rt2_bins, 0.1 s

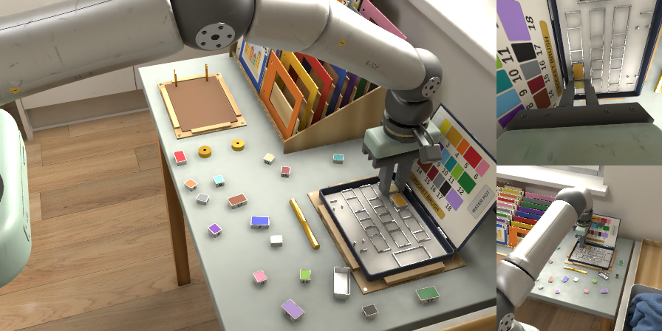R 718 -33 28, 2 0 -100, -100 0 -2, 18. Base. Camera 265 -644 726, 23 71 -67, 95 -30 0

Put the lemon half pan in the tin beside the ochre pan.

0 128 128 128 128 128 128 217 128 128 128
